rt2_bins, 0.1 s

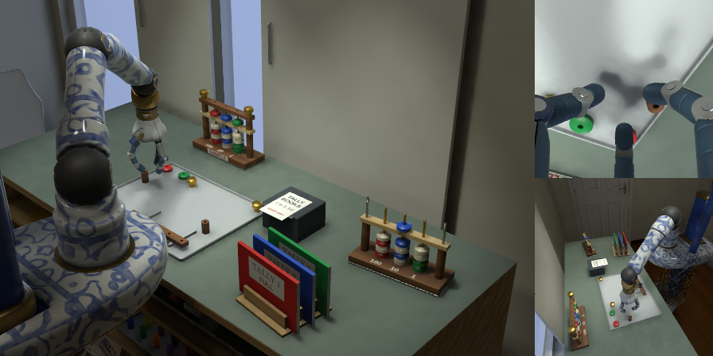R 487 375 71, 0 1 -100, 4 100 1, 41, tips 0 -28 146, 25 14 146, -24 15 146. Base. Camera -577 -1121 1029, 62 62 -49, 70 -72 -1

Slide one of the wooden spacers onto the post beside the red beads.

0 128 128 128 128 128 128 182 128 128 128 128 128 128 128 128 128 129 138 128
